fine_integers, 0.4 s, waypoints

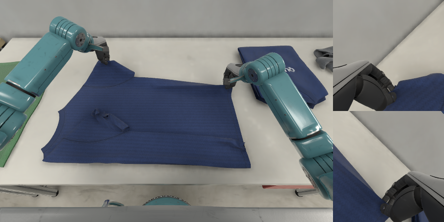R 578 -244 847, 5 0 -100, 100 -1 5, 2, tips 16 41 122, 20 57 124, 4 58 124. L 672 252 890, 5 0 -100, -100 0 -5, 1, tips 16 -41 122, 20 -57 124, 4 -57 124. Base. Head 0 57. Camera 144 0 1331, 54 0 -84, 0 -100 0
57828,-24397,84736,22071,21900,533,207,1613,4063,12186,2045,5733,12377,400,5808,12386,67231,25234,88974,-21928,21967,-579,59,1563,-4148,12175,2034,-5698,12372,415,-5716,12377,0,0,0,13,9998

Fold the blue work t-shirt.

57722,-24390,84852,22082,21913,501,58,1635,4334,12100,2031,5463,12285,401,5749,12366,67161,25202,89255,-21920,21977,-564,0,1599,-4379,12102,2022,-5488,12299,415,-5703,12377,2,-1,0,13,9996
